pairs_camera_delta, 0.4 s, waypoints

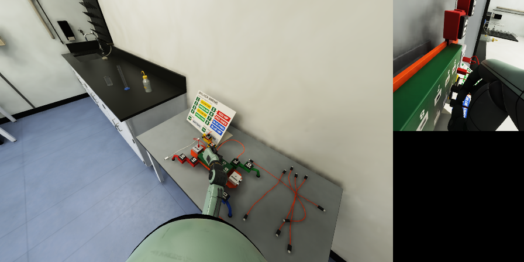R 132 144 858, 57 -15 81, -76 -46 45, 1, tips 23 41 129, 25 69 130, 8 53 77, -13 52 69. Base. Head 0 44. Camera 807, 0 -72 -69

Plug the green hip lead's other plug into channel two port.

position x=-1 y=+4 z=+4 grip=-1 thumb thumb_x=+1 thumb_y=+3 thumb_z=-1 index index_x=+1 index_y=-3 index_z=-2 middle middle_x=+0 middle_y=+0 middle_z=+0 ring ring_x=+0 ring_y=+0 ring_z=+0 | base forward=+0 left=+0 turn_left=+0.0
